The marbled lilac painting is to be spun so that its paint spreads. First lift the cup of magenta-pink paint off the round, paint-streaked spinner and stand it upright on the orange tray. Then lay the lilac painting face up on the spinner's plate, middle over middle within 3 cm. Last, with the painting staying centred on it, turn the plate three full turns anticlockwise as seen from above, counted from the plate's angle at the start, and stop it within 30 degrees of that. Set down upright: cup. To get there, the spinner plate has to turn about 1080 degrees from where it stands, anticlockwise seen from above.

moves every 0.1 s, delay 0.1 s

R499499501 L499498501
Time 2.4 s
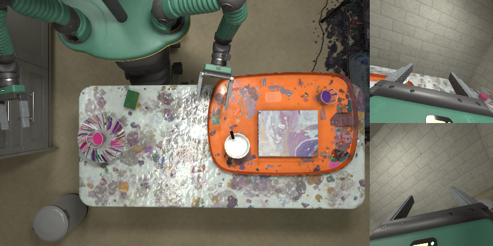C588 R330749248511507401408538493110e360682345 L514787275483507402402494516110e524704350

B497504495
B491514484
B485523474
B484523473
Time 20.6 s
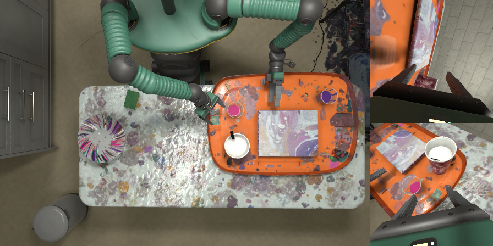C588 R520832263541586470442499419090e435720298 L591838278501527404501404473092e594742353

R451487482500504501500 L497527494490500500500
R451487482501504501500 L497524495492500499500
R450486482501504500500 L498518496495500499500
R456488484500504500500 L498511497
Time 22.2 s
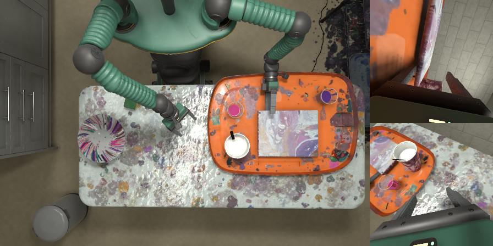C588 R487823250537587467434499425090e414710303 L590852267500512401500401488091e594767349

hold
hold
hold
R499499501500500500460 L499498501500500500460
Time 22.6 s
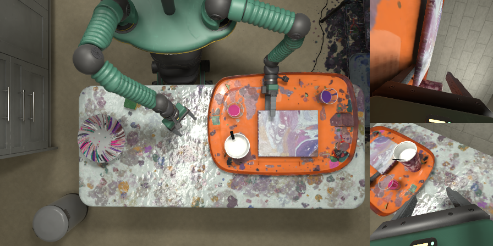C588 R487823250537587467434499425090e414710304 L590852264500512401500401488091e594768348

R499499501500500500460 L499498501500500500460
R499498501500500500460 L499498501499500500460
R499498501500500500460 L499498501499500500460
R499499501500500499460 L499498501500500500460
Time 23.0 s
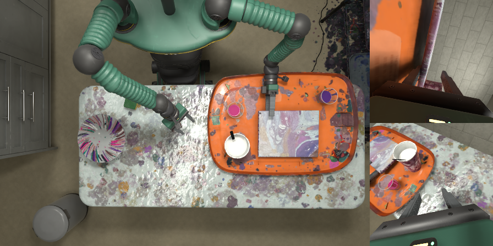C588 R487823250537587467434499425056e413710303 L590852264500512401500401488053e594768348

R499499501500500499460 L499497501500500500461
R499499501500500500473
hold
R499498502
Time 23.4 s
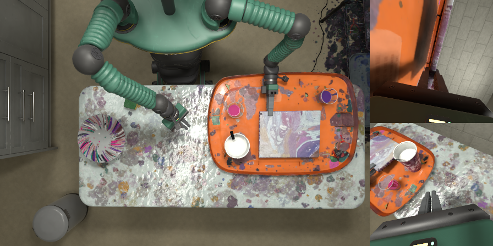C588 R487823250537587467434500425000e413711303 L590853264500512401500401488016e594768348

hold
R487498497499502500500 L499488501497500499500
R465497490498504501500 L499471501493500499500
R449495485498505501500 L499456499491501499500
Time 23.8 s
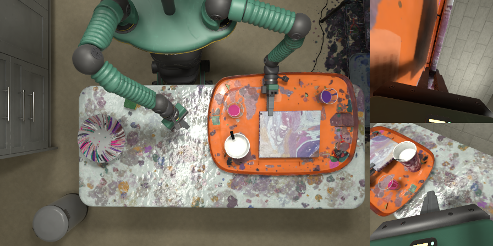C588 R486823249537587466433499426000e413710304 L590851264500511401501401489015e594767348

R445495484498506501500 L498448498493503499500
R445496484498506501500 L496445496495505499500
R445496484498506501500 L495444494496506499500e496457498
R446496484498506501500 L487449494497509499500
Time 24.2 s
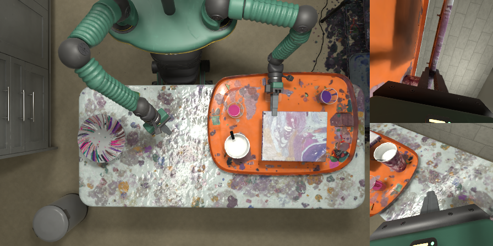C588 R463822242532586461427496432000e402708308 L590831263496503400501400497015e595753351

R446496483498506502500 L472456495497514499500
R446495483498506502500 L460468496497517500500
R446495483498506501500 L454481498498518500500
R446495484498506501500 L451491500498518499500
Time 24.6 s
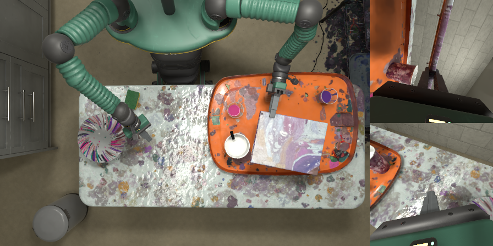C588 R440821234526586456421492439000e388710312 L579813260477502403500400498015e591737348

R446495484498506501500 L450495501498518499500
R445496484498506501500 L450497501498517500500
R445496483498506502500 L449498501498517500500
R446495483497506502500 L448498502499518500500
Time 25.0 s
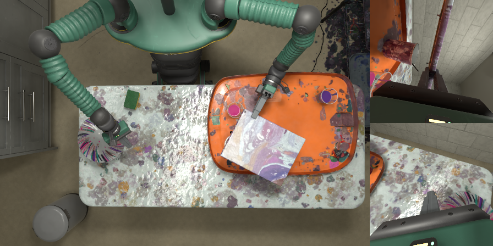C588 R417819227521585451416490446000e375716317 L558812260451501413500400499015e589735341

R446495484497506501500 L447498502499518500500
R446495484498506501500 L446498503498517500500
R445496484498506501500 L444499504498517500500
R446496484498507501500 L444500504499515500500
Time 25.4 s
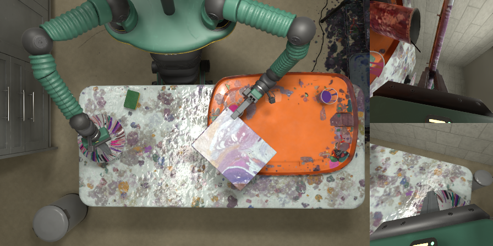C588 R394818219515584447412487454000e365723321 L535812260429501429500400499015e585736332

R446495484497507502500 L444501503499513500500e485506474
R446495484497506502500 L445501503499511500500
R447495484498506502500 L445502504499510500500
R446495484498506502500 L446502504498508500500
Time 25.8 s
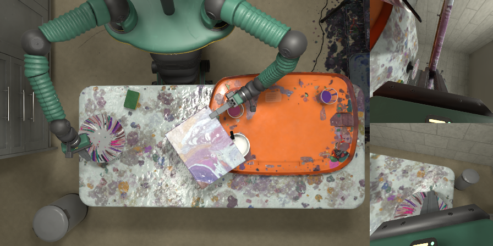C588 R370816211509582444409484463000e359732323 L510813261416501446500400498015e579738321

R446495484497506502500 L447503504498506501500
R447494484497507502500 L447504504499505501500
R447494483497507502500 L447504504499505500500
R460495487498505501500 L447504503499504500500
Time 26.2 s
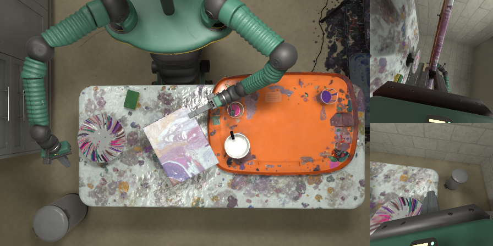C588 R346815204502581441406481471000e358743320 L486815262411501455500400499015e572743312

R481497495 L447504503499504501500
L448504504499504501500
L449504504498504501500
L448504504498504501500e469519479
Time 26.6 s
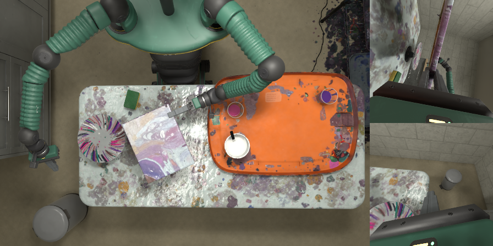C588 R335815200499580440405481476000e360749315 L463818263408501461499400498015e564750303

L448504503499504500500e468518481
L448504503499504500500e468517483
L448504503499504501500
L448504503499504501500
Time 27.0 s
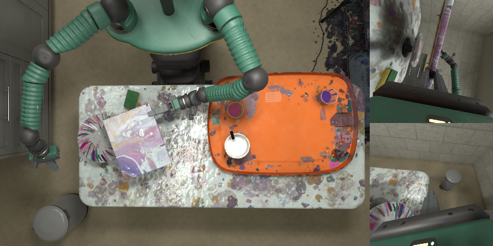C588 R336814200499580440405480476000e360748316 L439821264406501467499400499015e551758295

L449504502498504500500
L449504503498503500500
L449504503499503501500
L451506502499503501500
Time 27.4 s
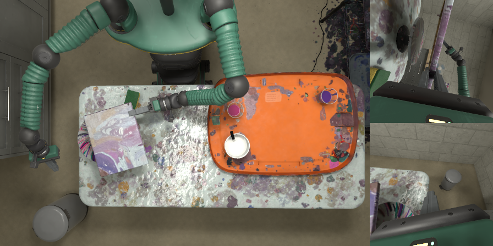C588 R336815200499580440405480476000e360748316 L416824265404501473499400499015e535765290

L455510502499503501500
L466518501499502501500
L482528500e471525506
L495525500
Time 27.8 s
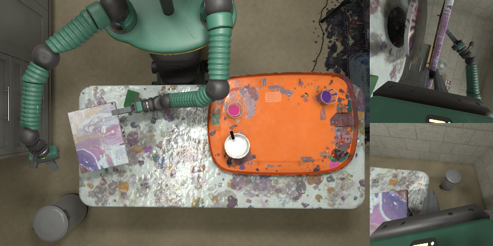C588 R335815200499580440405480476000e360748316 L396830266402501479500400499015e518774290

L501512500
L502501500499500500500
hold
hold
